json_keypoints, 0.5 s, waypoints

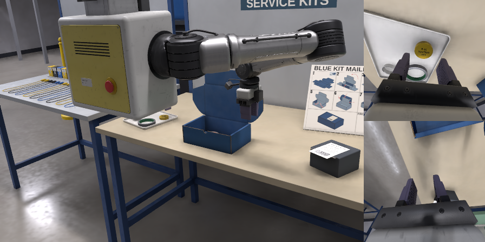R 417 -198 979, 0 0 -100, 100 0 0, 39. L 593 409 871, -1 -1 -100, -10 -100 1, 62. Base. Camera -694 -838 1416, 71 62 -33, 64 -77 -7
{"right": {"points": [416.8, -197.4, 1099.5, 387.4, -197.6, 979.4, 446.8, -197.5, 979.5]}, "left": {"points": [594.3, 410.1, 990.5, 589.3, 368.3, 870.9, 597.4, 450.0, 870.2]}, "base": [0.0, 0.0, 0.000]}

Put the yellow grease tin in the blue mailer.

{"right": {"points": [417.1, -197.6, 1099.6, 387.7, -197.7, 979.5, 447.1, -197.6, 979.7]}, "left": {"points": [594.2, 410.6, 939.1, 589.8, 369.7, 819.1, 598.0, 451.4, 819.0]}}
